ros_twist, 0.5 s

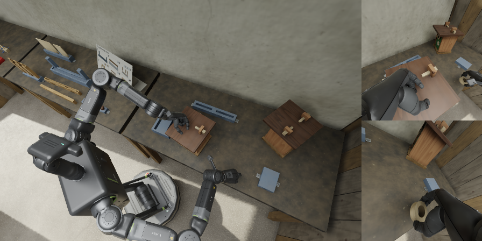R 578 -327 75, 1 -4 -100, 94 -34 2, 47, tips 16 22 124, 23 85 128, 4 82 125, -10 42 57, -22 41 51. L 498 -11 277, -9 -59 -80, -95 -17 24, 17, tips 15 -24 124, 15 -69 126, 6 -43 74, -10 -40 66, -21 -39 60. Base. Camera 353 -436 1251, 15 44 -89, 83 -54 -13

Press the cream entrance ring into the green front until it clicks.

right_twist: {linear: {x: -0.139, y: 0.003, z: 0.025}, angular: {x: 0.54, y: -0.17, z: -0.45}}
right_gripper: {position: 0.032}
right_thumb: {thumb_x: 0.000, thumb_y: 0.000, thumb_z: 0.000}
right_index: {index_x: 0.000, index_y: 0.000, index_z: 0.000}
right_middle: {middle_x: 0.000, middle_y: 0.000, middle_z: 0.000}
right_ring: {ring_x: 0.000, ring_y: 0.000, ring_z: 0.000}
right_little: {little_x: 0.000, little_y: 0.000, little_z: 0.000}
left_twist: {linear: {x: 0.000, y: 0.000, z: 0.000}, angular: {x: 0.00, y: 0.00, z: 0.00}}
left_gripper: {position: 0.017}
left_thumb: {thumb_x: 0.000, thumb_y: 0.000, thumb_z: 0.000}
left_index: {index_x: 0.000, index_y: 0.000, index_z: 0.000}
left_middle: {middle_x: 0.000, middle_y: 0.000, middle_z: 0.000}
left_ring: {ring_x: 0.000, ring_y: 0.000, ring_z: 0.000}
left_little: {little_x: 0.000, little_y: 0.000, little_z: 0.000}
cmd_vel: {linear: {x: 0.000, y: 0.000}, angular: {z: 0.000}}
